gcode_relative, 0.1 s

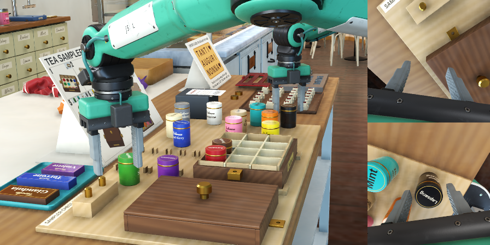R 446 -378 66, 0 0 -100, -87 -50 0, 61. L 641 348 130, 0 -1 -100, -70 -71 1, 63. Base. Camera 231 1196 451, 31 -92 -26, -95 -31 -3

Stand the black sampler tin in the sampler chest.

T1 G91 G1 X0.0 Y0.0 Z0.0 A0.0 B0.0 C0.2 S61.4
